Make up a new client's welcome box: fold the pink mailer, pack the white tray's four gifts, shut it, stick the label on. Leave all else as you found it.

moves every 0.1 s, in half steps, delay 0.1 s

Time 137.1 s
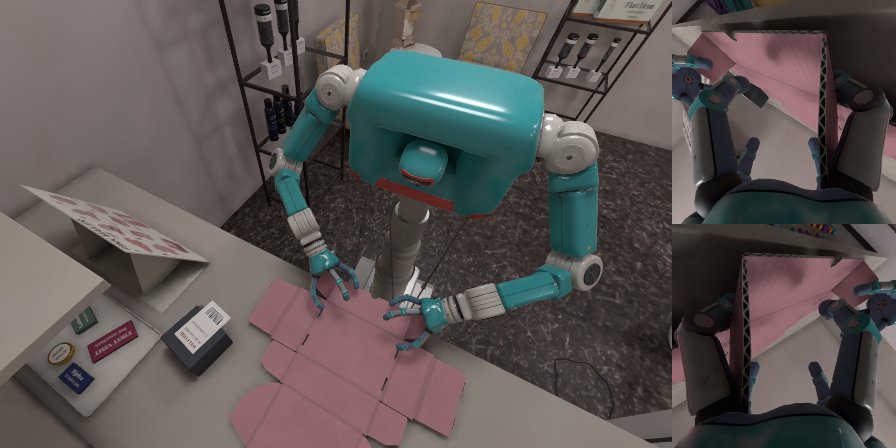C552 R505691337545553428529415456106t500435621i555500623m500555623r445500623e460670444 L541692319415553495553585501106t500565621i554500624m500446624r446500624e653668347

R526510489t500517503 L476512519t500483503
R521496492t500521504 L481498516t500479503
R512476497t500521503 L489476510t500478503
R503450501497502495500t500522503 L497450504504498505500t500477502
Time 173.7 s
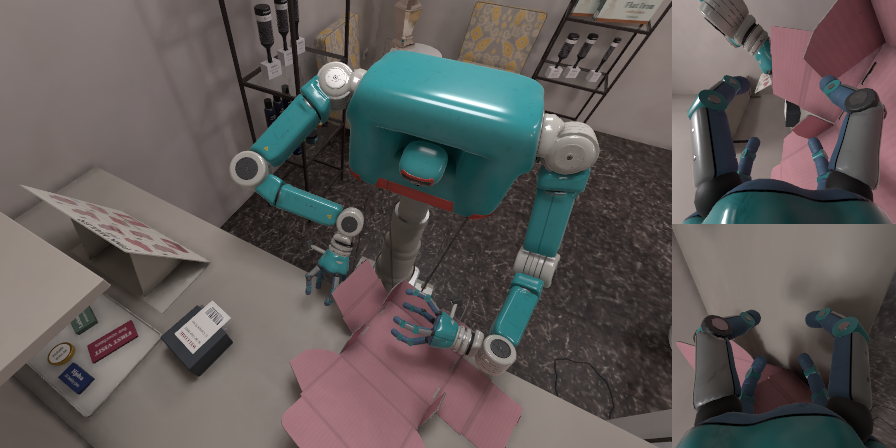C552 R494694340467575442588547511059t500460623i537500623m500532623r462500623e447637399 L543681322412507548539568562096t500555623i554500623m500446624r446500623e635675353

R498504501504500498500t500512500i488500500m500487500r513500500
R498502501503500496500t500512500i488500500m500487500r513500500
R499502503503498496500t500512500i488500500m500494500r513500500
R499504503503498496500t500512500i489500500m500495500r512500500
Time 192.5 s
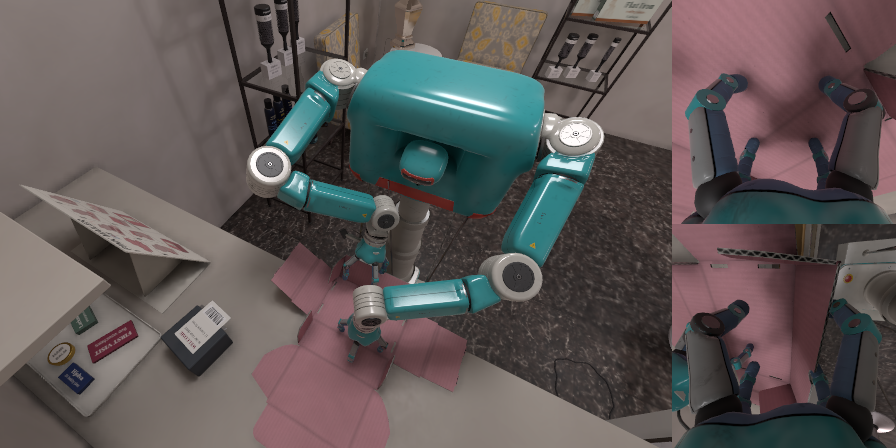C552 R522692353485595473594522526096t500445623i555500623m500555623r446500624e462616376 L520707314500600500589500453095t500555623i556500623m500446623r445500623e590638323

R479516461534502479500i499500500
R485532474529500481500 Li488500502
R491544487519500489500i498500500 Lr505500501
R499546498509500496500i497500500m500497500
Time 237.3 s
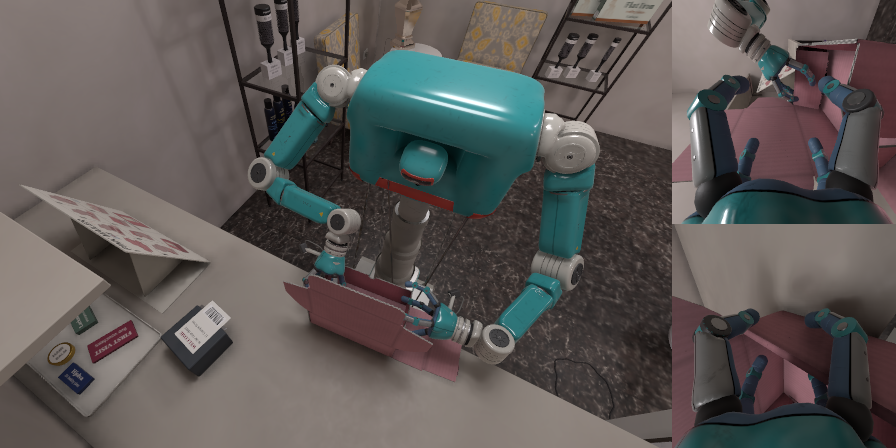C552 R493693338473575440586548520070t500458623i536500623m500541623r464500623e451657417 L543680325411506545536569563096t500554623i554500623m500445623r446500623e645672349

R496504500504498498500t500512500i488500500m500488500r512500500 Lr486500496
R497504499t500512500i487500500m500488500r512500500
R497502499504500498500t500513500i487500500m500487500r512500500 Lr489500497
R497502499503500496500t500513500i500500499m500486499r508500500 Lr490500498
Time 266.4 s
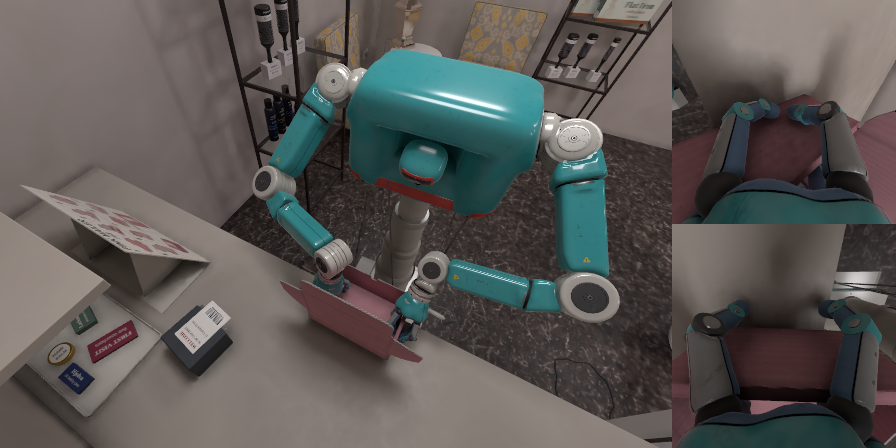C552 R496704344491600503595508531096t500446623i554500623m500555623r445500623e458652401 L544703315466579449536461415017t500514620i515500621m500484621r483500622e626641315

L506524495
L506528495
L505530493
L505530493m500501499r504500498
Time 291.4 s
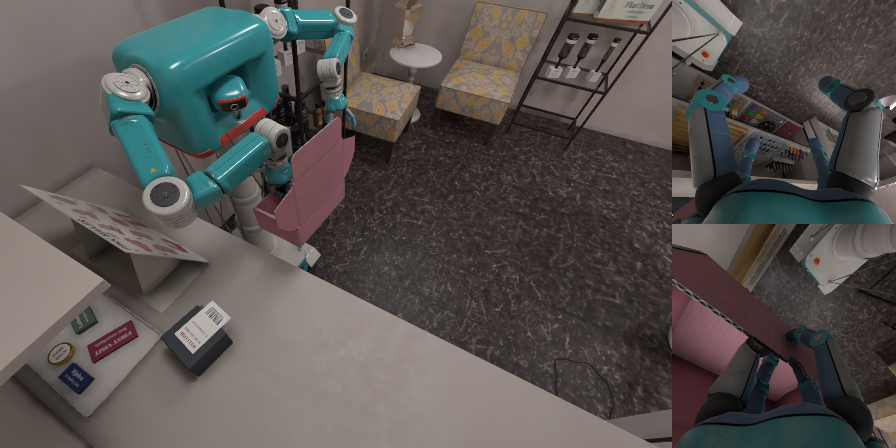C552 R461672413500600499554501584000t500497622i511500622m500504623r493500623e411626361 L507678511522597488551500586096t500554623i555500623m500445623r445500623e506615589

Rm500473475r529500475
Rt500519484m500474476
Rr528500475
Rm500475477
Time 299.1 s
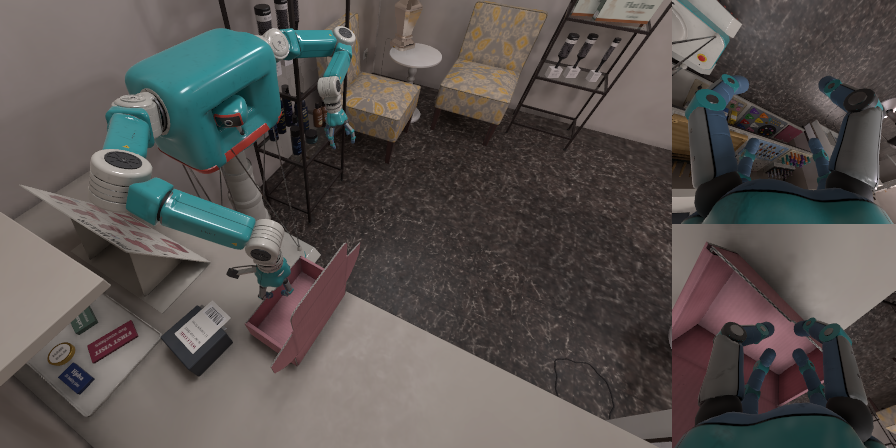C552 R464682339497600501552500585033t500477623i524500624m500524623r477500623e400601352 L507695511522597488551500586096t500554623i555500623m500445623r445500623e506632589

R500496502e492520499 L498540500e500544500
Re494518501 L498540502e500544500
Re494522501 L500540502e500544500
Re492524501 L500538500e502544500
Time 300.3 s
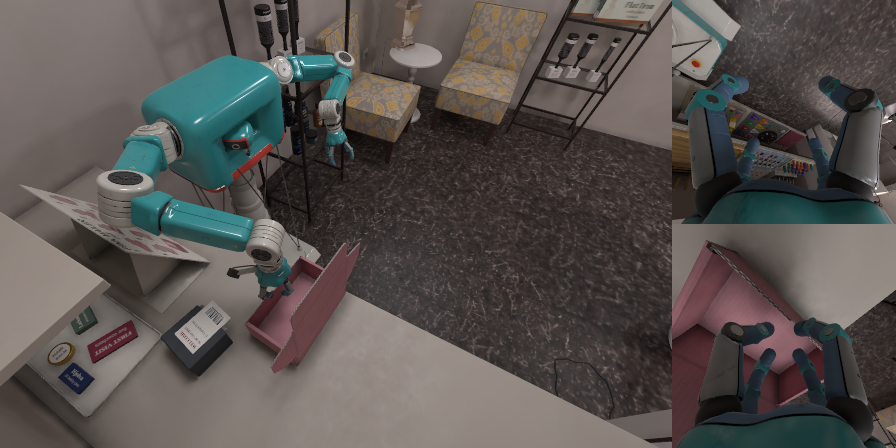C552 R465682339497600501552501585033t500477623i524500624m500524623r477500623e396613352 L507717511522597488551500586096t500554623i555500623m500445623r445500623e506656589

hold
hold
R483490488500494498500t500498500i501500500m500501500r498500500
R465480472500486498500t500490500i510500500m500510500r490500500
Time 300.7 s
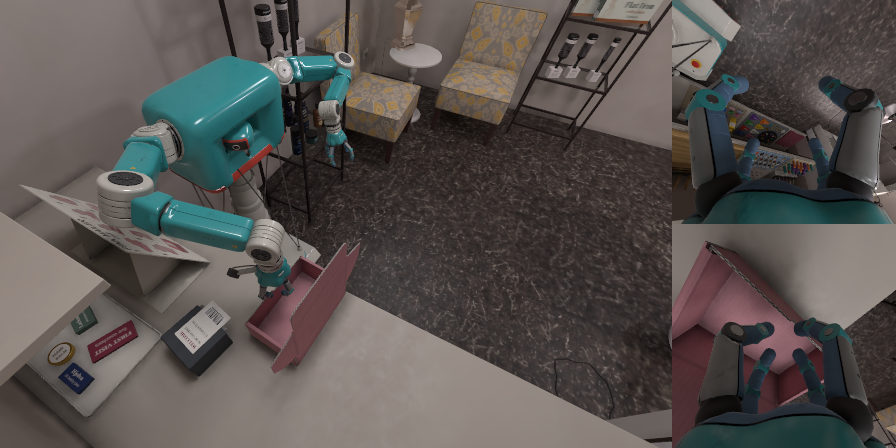C552 R464682339497600501552501586033t500477623i524500624m500524623r477500623e396613352 L507717511522597487551500586096t500554623i555500623m500445623r445500623e506656589

R446468456500478498500t500482500i518500500m500518500r482500500
R435462449500474498500
R429458446500474496500
R427460446500474498500e440490497
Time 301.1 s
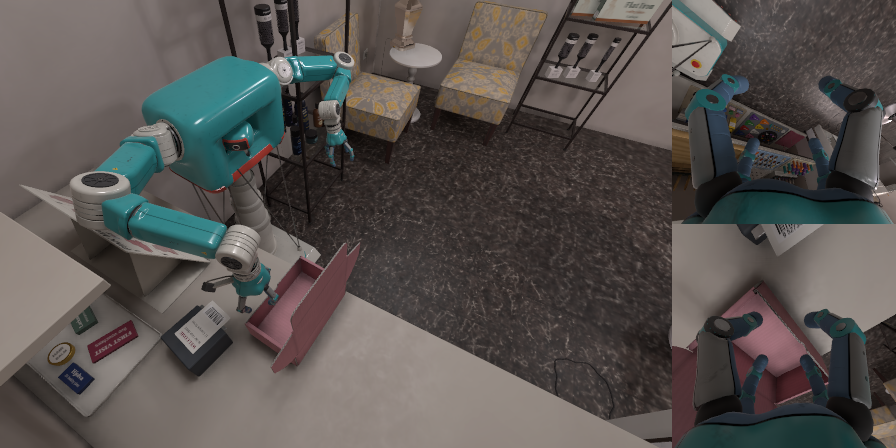C552 R453675329498600501537500593065t500460623i539500624m500539623r461500623e386612350 L507717511522597488551500586096t500554623i555500623m500445623r445500623e506656589

R423468447500480498500e440494499
R417478453500490498500e434498501
R410494462498502500500e429500502
R407506470498514500500
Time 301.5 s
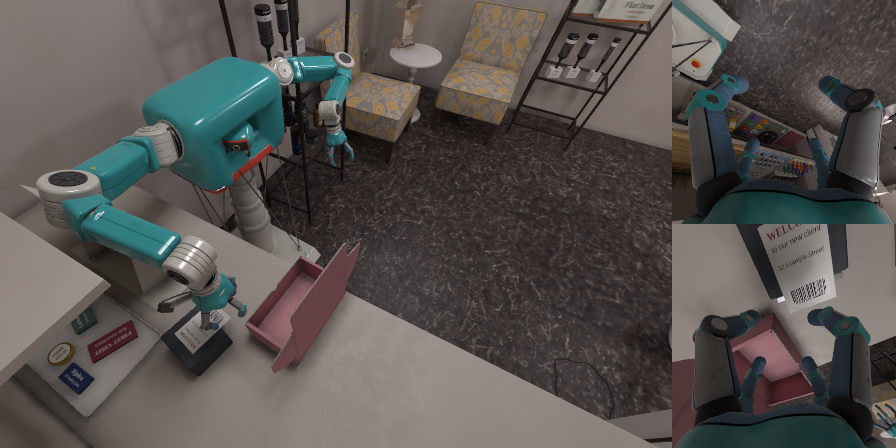C552 R436669318500600501526499597070t500458623i542500624m500542623r459500623e372611350 L507717511522597488551500586096t500554623i555500623m500445623r445500623e506657589

R406514478500524500500
R405522482500528500500
R405526484500530500500
R405526484500532500500
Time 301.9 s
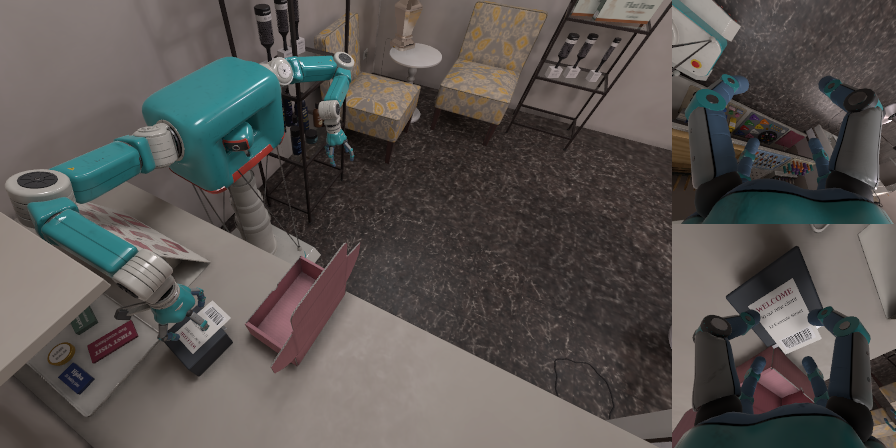C552 R416673313501600500542500591070t500458623i542500624m500542623r459500623e356613351 L507717511522597488551500586096t500554623i555500623m500445623r445500623e506657589

R405524484500532500500
R407524484500530500500
R409526484500530500500
R407528482502530502500
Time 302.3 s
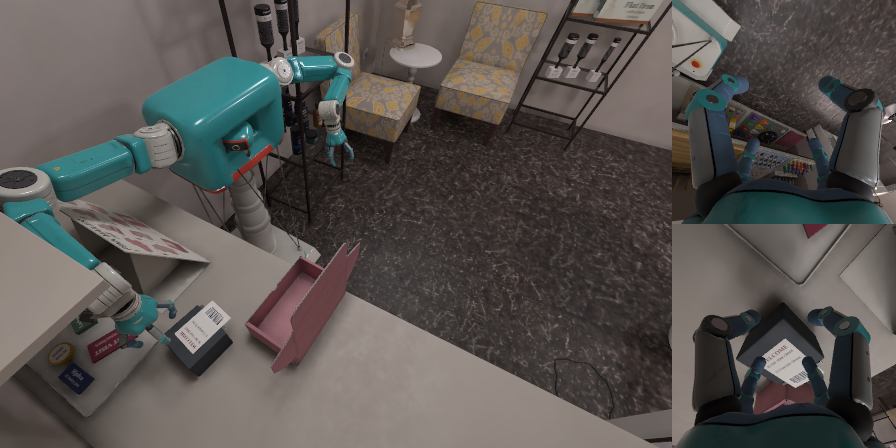C552 R396679309501600500562499578070t500458623i542500624m500542623r459500623e342616355 L507717512522597488551500586096t500554623i555500623m500445623r445500623e506657589

R408530478502530502500
R410532476500532500500
R412530474498530500500
R414528472500530500500
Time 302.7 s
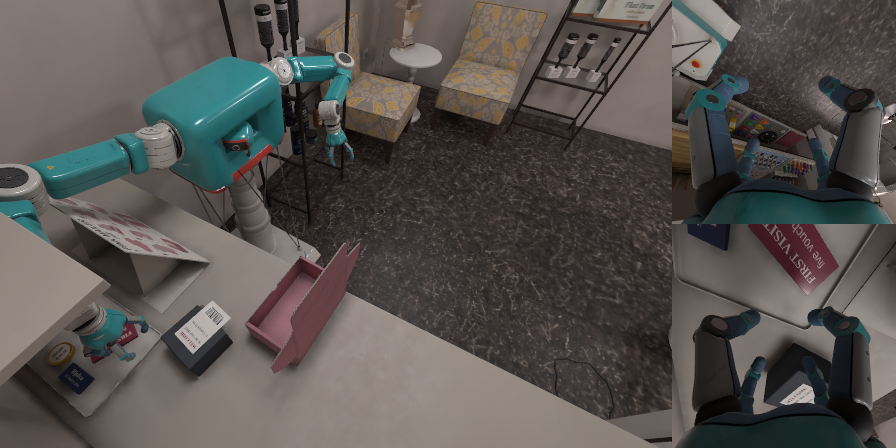C552 R376686304501600501579499562070t500458623i542500624m500542623r459500623e333617360 L507717511522597488551500586096t500554623i555500623m500445623r445500623e506657589

R417526467500530500500
R422526463500528502500
R424524461500528502500
R426522462500528500500
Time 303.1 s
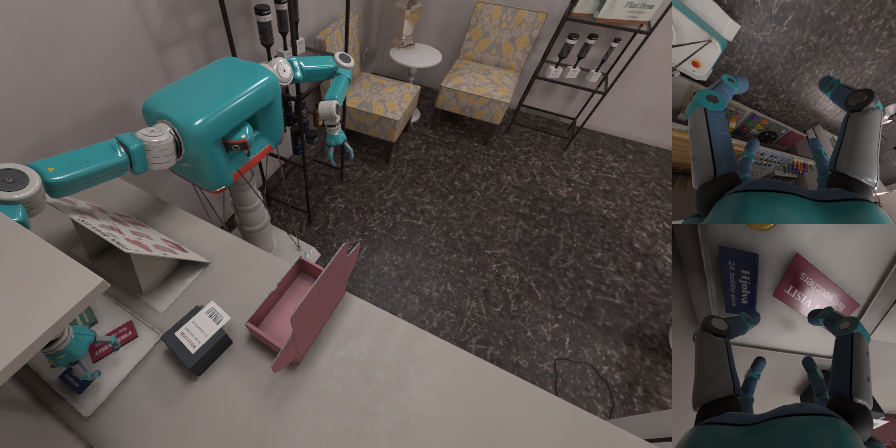C552 R359693297500600501590499543070t500458623i542500624m500542623r459500623e331618361 L507717512522597487551500586096t500554623i555500623m500445623r445500623e506657589

R437516469498522500500
R452510477498516502500
R475504487
R492500495500504500500
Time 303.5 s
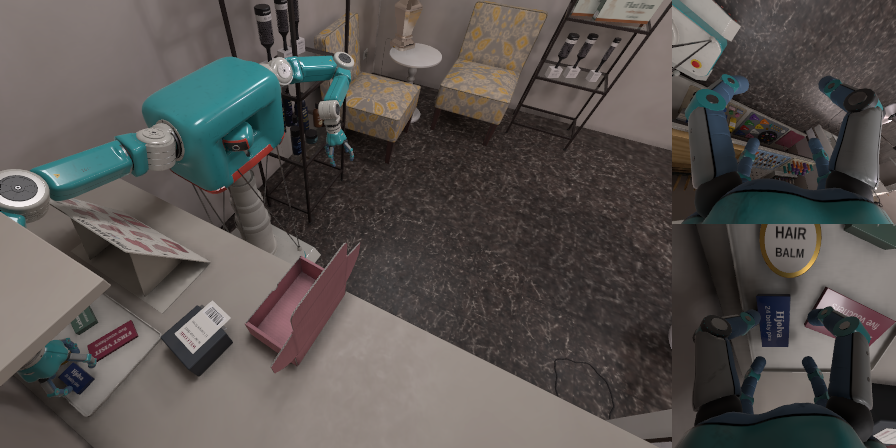C552 R347696290500600500596500529070t500458623i542500624m500542623r459500623e334619358 L507717512522597487551500586096t500554623i555500623m500445623r445500623e506657589

hold
hold
R492514501
R486528500
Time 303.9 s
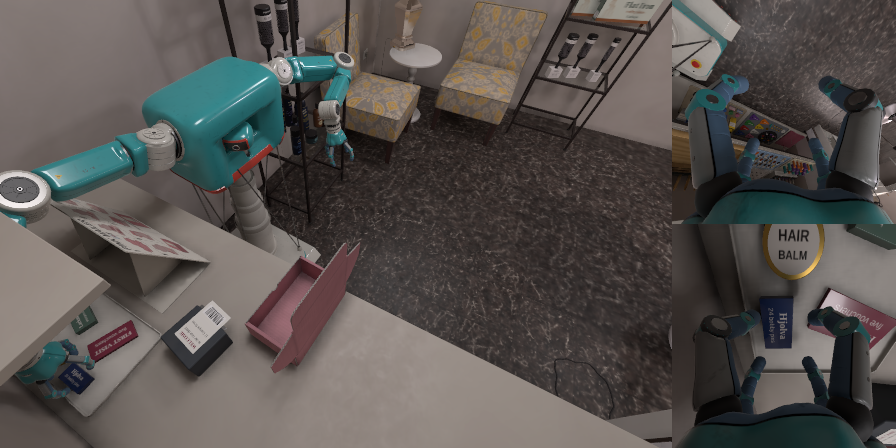C552 R346697290500600500596500528070t500458623i542500624m500542623r459500623e335619358 L507717512522597488551500586096t500554623i555500623m500445623r445500623e506657589

R484534500
R490532501
R494526501
R496520502
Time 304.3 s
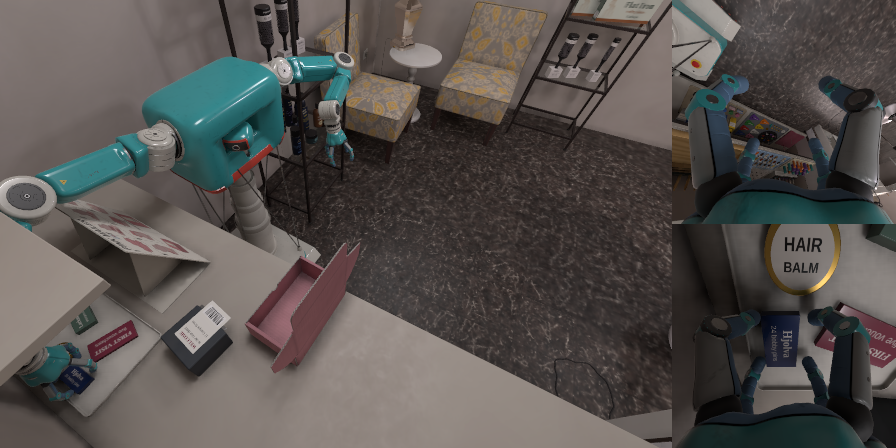C552 R344704290500600500596500528070t500458623i542500624m500542623r459500623e337621356 L507717512522597487551500586096t500554623i555500623m500445623r445500623e506657589

R500510500
Ri499500500
R500506500m500499500
hold
R500504500i499500500
R500500500
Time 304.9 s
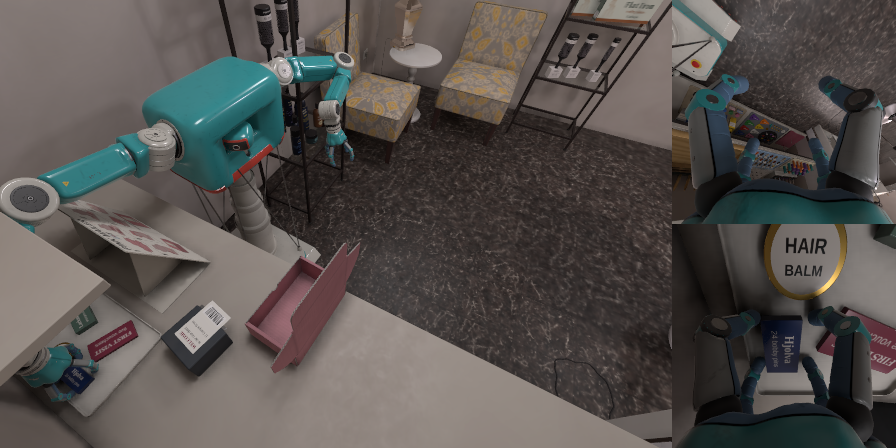C552 R344706290501600500596499528070t500458623i542500623m500542623r459500623e338622355 L507717512522597487551500586096t500554623i555500623m500445623r445500623e506657589

R500496500t500504500i495500500m500496500r504500501
Rt500512500i488500500m500488500r512500500
Rt500512500i488500500m500488500r512500500
Rt500511500i489500500m500489500r512500500
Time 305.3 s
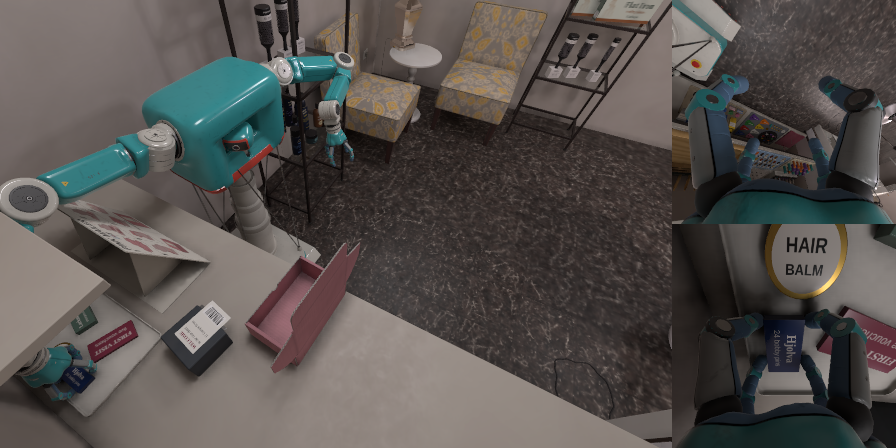C552 R344706290500600500596500528058t500465623i536500624m500536623r464500623e338621356 L507717512522597488551500586096t500554623i555500623m500445623r445500623e506657589

Rt500502499i495500499m500496499r504500499
Rt500505498i490500497m500490497r509500497
Rt500509496i485500495m500486495r513500495
Ri486500495m500487496
hold
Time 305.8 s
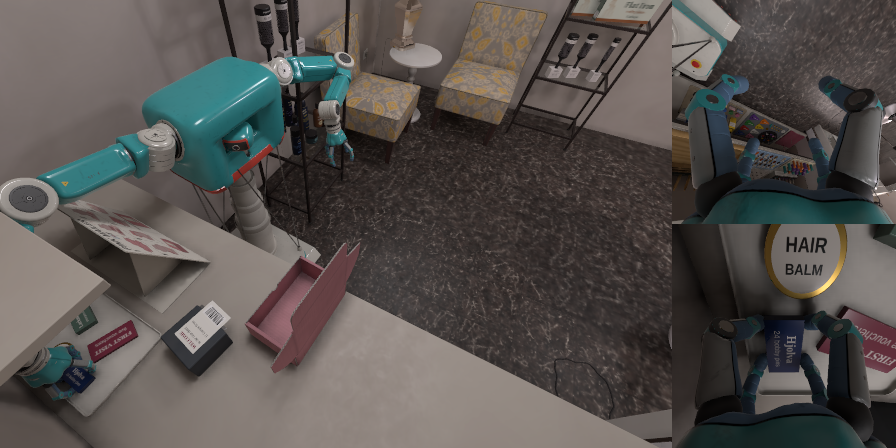C552 R344706290500600500596500528055t500466623i534500623m500534623r466500623e338621356 L507717511522597488551500586096t500554623i555500623m500445623r445500623e506657589

Ri487500496r512500497
Rt500508498
R500494502
R500474502
R504452502500498500500
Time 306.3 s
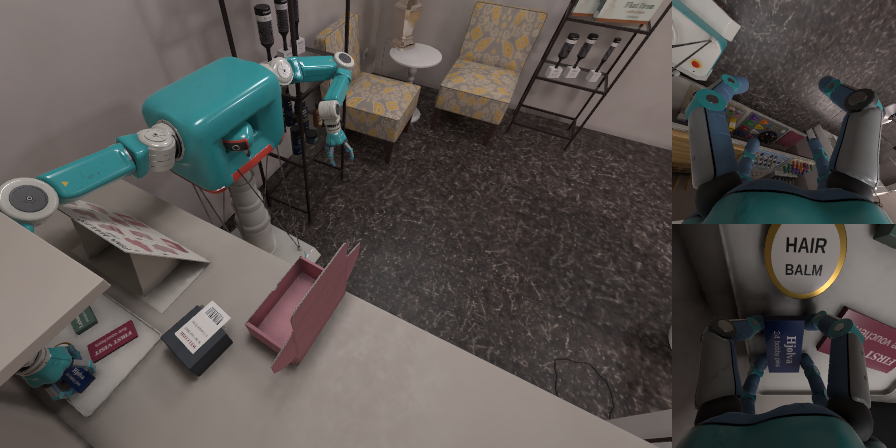C552 R344705290500600500596500528054t500466623i534500623m500534623r466500623e337621356 L507717511522597488551500586096t500554623i555500623m500445623r445500623e506657589

R525444515500490500500
R551450528500482500500
R570456538500474500500
R580462543500470500500
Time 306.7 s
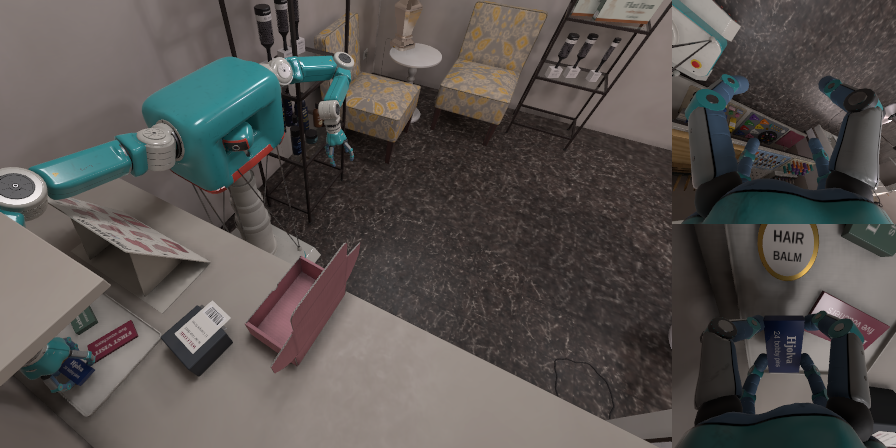C552 R349695293500600500594500535054t500466623i534500623m500534623r466500623e332618360 L507717512522597488551500586096t500554623i555500623m500445623r445500623e506657589

R584466541500470498500
R586466540502470498500
R589466534502468500500
R591466530500468500500
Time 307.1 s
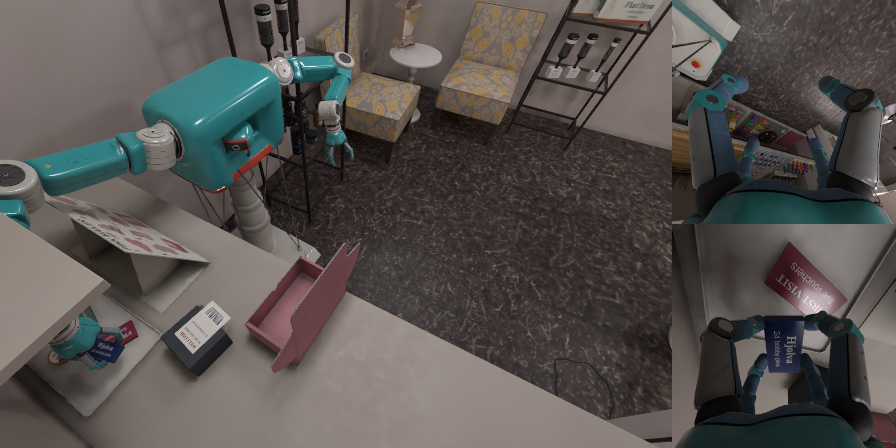C552 R367688302500600500584500555054t500466623i534500623m500534623r466500623e329617362 L507717512522597488551500586096t500554623i555500623m500445623r445500623e506657589

R592466526500470498500
R592470524500470500500
R594474520500468500500
R597478519500468498500
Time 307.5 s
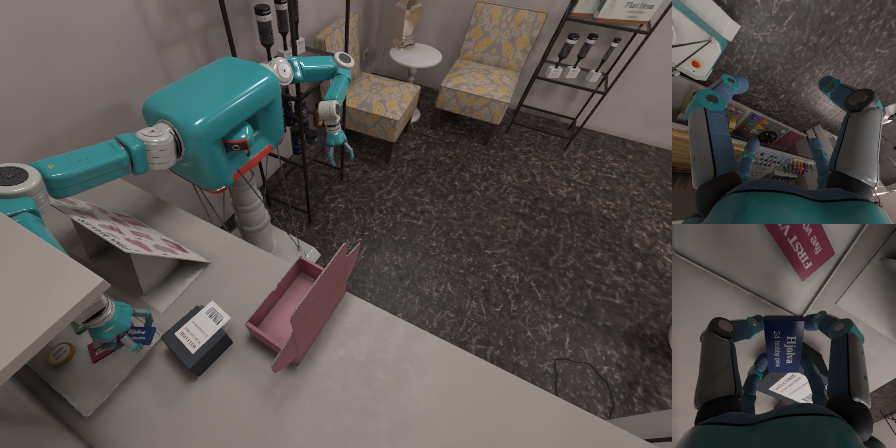C552 R386681308500600500569500572054t500466623i534500623m500534623r466500623e335616359 L507717512522597488551500586096t500554623i555500623m500445623r445500623e506657589

R595482518502470498500
R597482519500468500500
R597484519500468500500
R597486517500468498500
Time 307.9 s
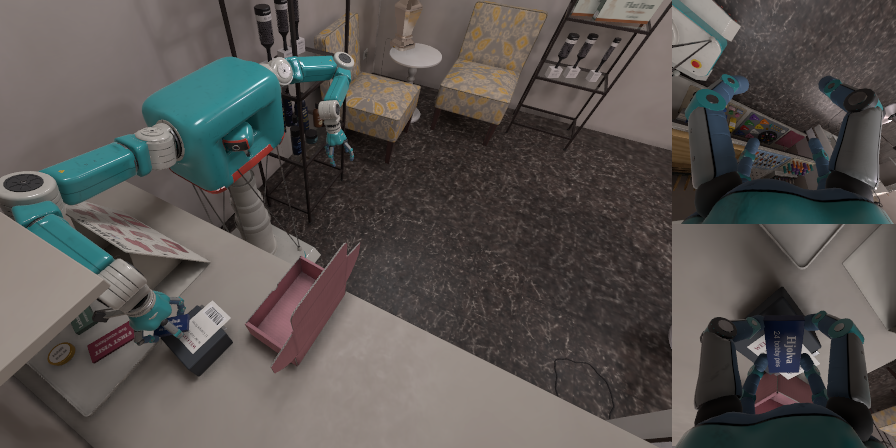C552 R407677312500600500550500587054t500466623i534500623m500534623r466500623e347616353 L507717511522597488551500586096t500554623i555500623m500445623r445500623e506657589

R599488517500468498500e576496482
R599488517500468500500e582494487
R599490517498468500500
R599496517498468500500
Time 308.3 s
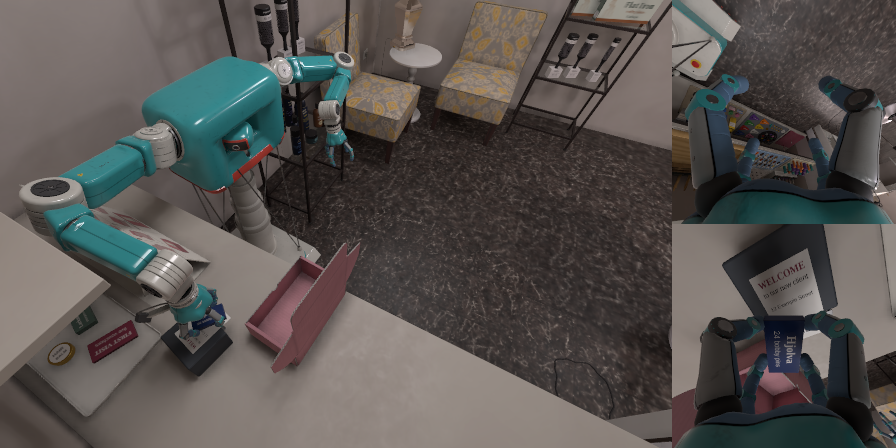C552 R429675316500600501527499596054t500466623i534500623m500534623r466500623e364616349 L507717511522597488551500586096t500554623i555500623m500445623r445500623e506657589

R601504515500468500500
R603508515500466498500
R605514516500466498500
R605518516498466500500
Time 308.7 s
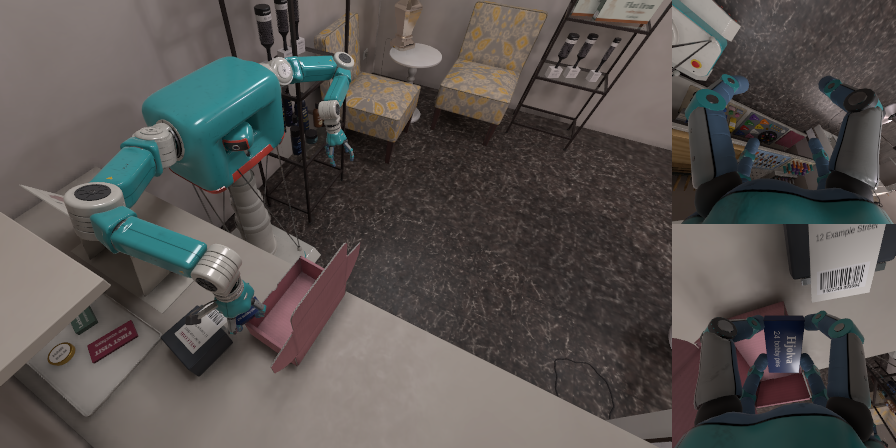C552 R451676319500600501503499600054t500466623i534500623m500534623r466500623e384618348 L507717511522597488551500586096t500554623i555500623m500445623r445500623e506657589

R597528513498468500500e606526526
R581540511500474500500
R549558507500484498500
R518576504498494498500
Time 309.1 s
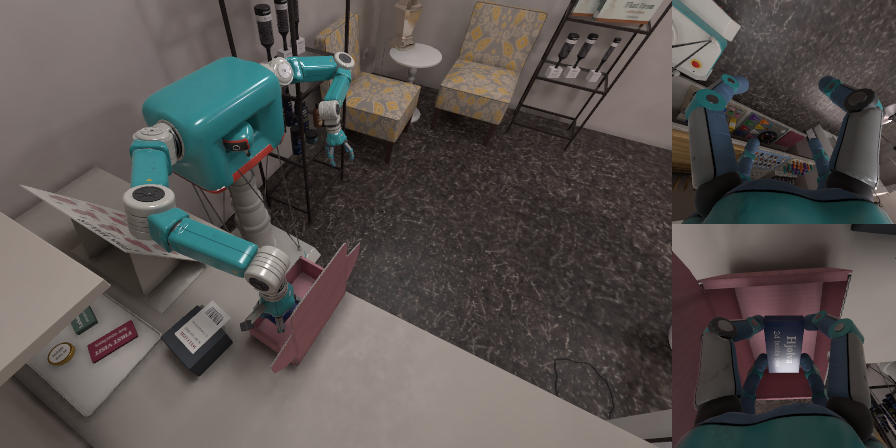C552 R472683322500600501480499598054t500466623i534500623m500534623r466500623e406625353 L507717512522597488551500586096t500554623i555500623m500445623r445500623e506657589

R500580500
R498576502
R500560500500500500500
R498540500t500506498i490499497m501491497r509499498
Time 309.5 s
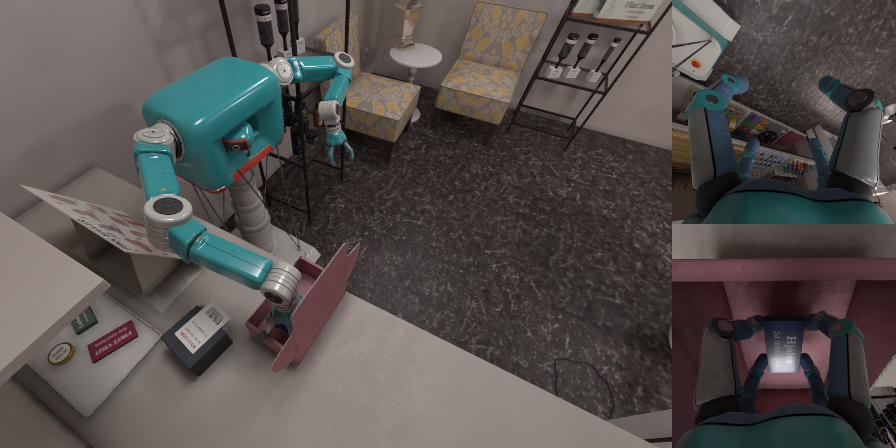C552 R474700323501600500477500597054t500466623i534500623m500534623r466500623e409634354 L507717511522597488551500586096t500554623i555500623m500445623r445500623e506657589

R498518500t500502499i497500499m500497499r503500499
Rt500499500i501500500m500501500r499500500
Rt500498500i502500500m500502500r498500500
Rt500497500i503500500m500503500r497500500
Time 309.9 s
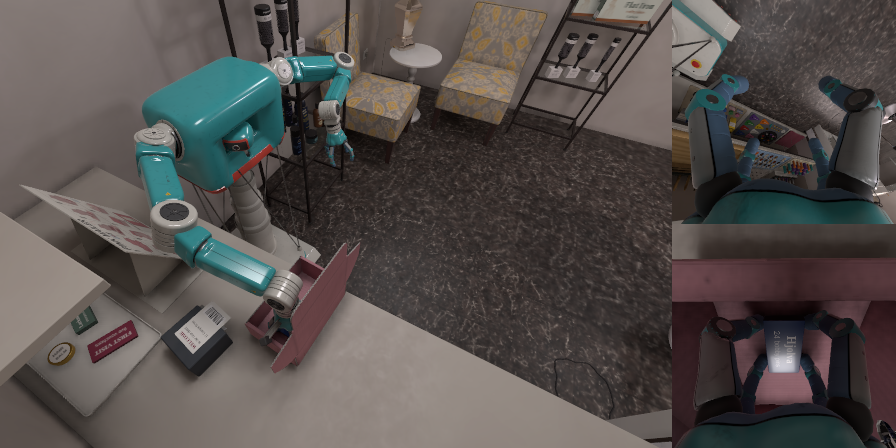C552 R474706323500600500477500597058t500464623i536500623m500536623r464500623e410637354 L507717511522597488551500586096t500554623i555500623m500445623r445500623e506657589

R498496502t500496500i504500500m500504500r496500500
hold
hold
R498494500
R498472500e500480500
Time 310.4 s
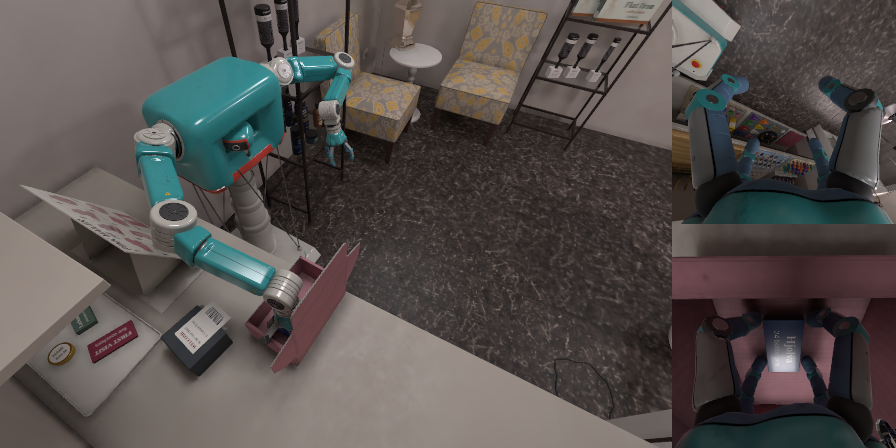C552 R474705323500600500477500597065t500460623i540500623m500539623r461500623e410637354 L507717511522597488551500586096t500554623i555500623m500445623r445500623e506657589

R500448502
R500426502
R496414502t500495500i504500500m500505500r495500500
R484410502500508500500t500487500i513500500m500513500r487500500
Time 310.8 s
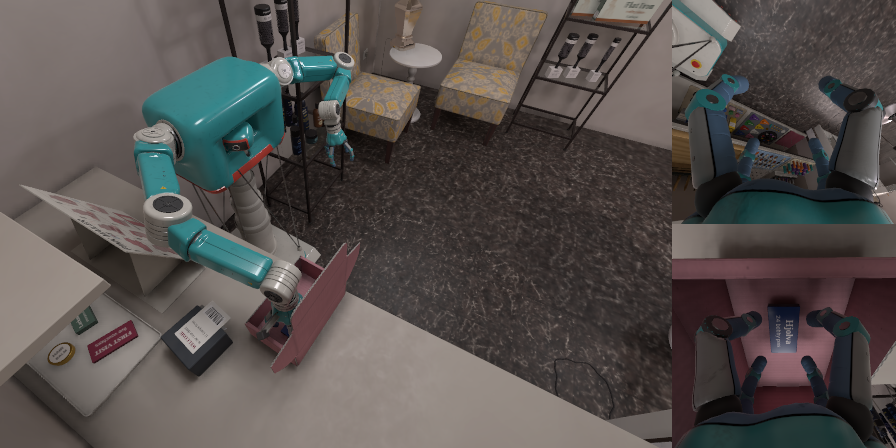C552 R474694323500600500477500597066t500460623i540500623m500540623r460500623e409632354 L507717511522597488551500586096t500554623i555500623m500445623r445500623e506657589

R465420504500520500500t500484500i516500500m500516500r484500500
R439442507500536500500e430450482
R414460511502548500500
R402470513502554500500
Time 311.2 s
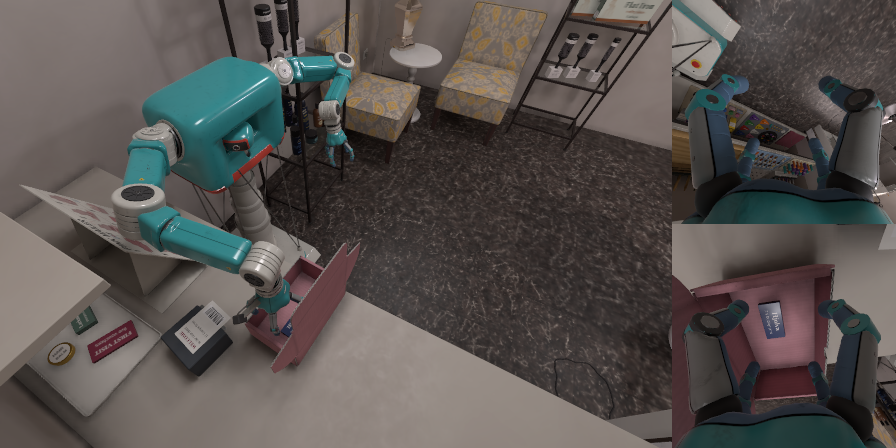C552 R467680323501600500491500600095t500445623i554500623m500554623r446500623e400622351 L507717511521597488551500586096t500554623i555500623m500445623r445500623e506657589

R400474509500554500500
R401482501500552502500
R402488495502550502500
R401494487502548500500
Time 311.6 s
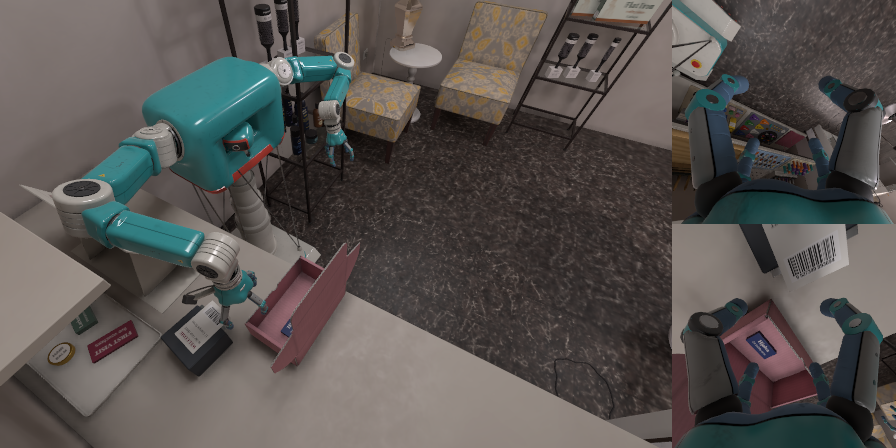C552 R444675325500600500535500594099t500443623i556500623m500556623r444500623e377616348 L507717512522597488551500586096t500554623i555500623m500445623r445500623e506657589

R402500479500546500500
R402506473500542500500
R407508472502540500500
R405508471502540502500
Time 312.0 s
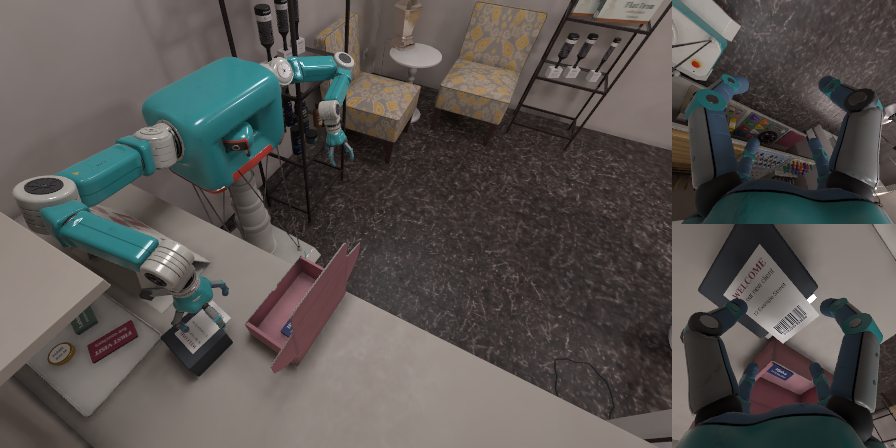C552 R423676320501600500563499577099t500443623i556500623m500556623r444500623e358615350 L507717512522597488551500586096t500554623i555500623m500445623r445500623e506657589

R405508471500540502500
R403510471500540500500
R405510471500540500500
R404512473500540500500
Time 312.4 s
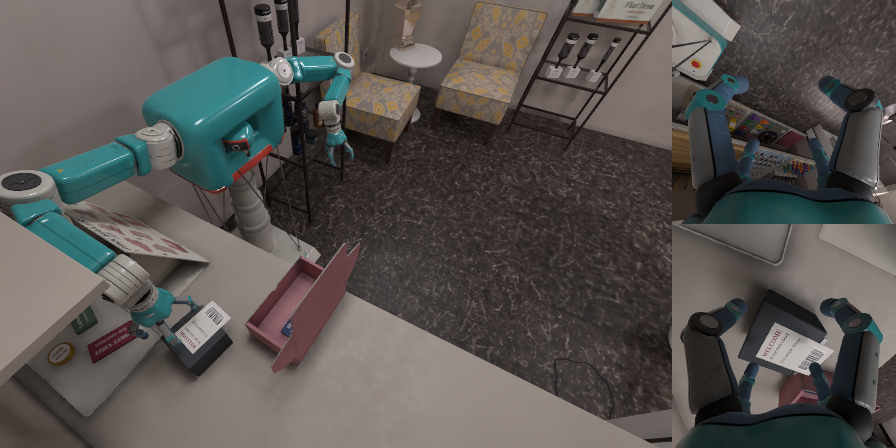C552 R402678313501600501584499555099t500443623i556500623m500556623r444500623e344616354 L507717512522597488551500586096t500554623i555500623m500445623r445500623e506657589

R406514476500540500500
R405522482500538502500
R407528486500538502500
R410534494500538500500
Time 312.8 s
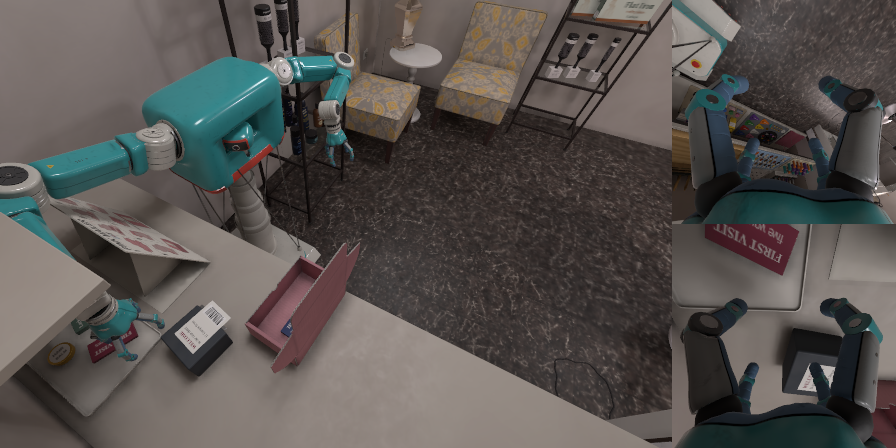C552 R382683308500600501596500528099t500443623i556500623m500556623r444500623e334616359 L507717512522597488551500586096t500554623i555500623m500445623r445500623e506657589

R411538500500536500500e459506528
R416540511500534500500
R426540518500530500500
R438536519500526502500
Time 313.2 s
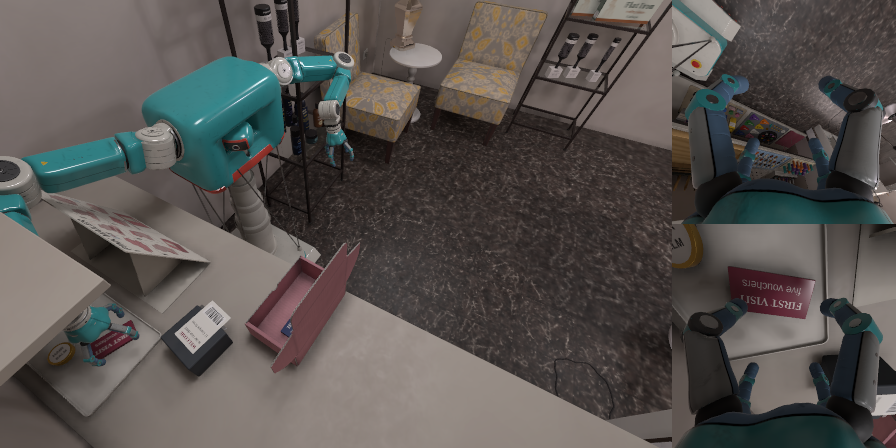C552 R364691309501600501600499502099t500443623i556500623m500556623r444500623e325617365 L507717511522597488551500586096t500554623i555500623m500445623r445500623e506657589

R456528515500518500500
R477514508500510500500
hold
hold
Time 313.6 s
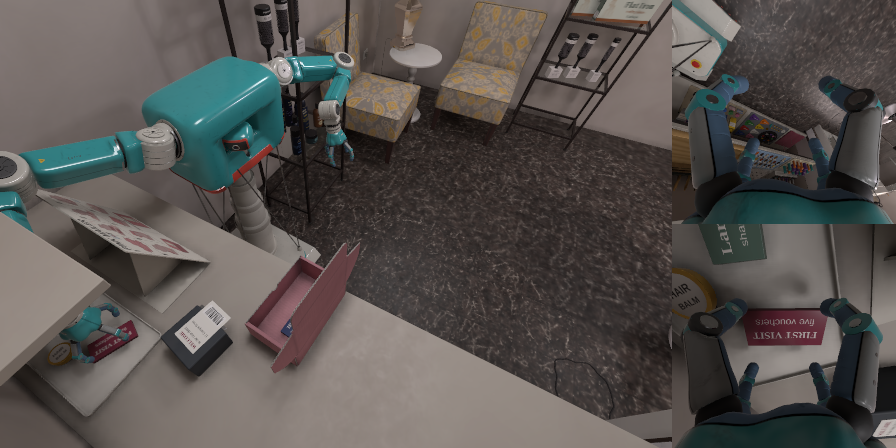C552 R356697311500600501599500490099t500443623i556500623m500556623r444500623e321617369 L507717512522597488551500586096t500554623i555500623m500445623r445500623e506657589

hold
hold
R500512502
R500528504
R500534504
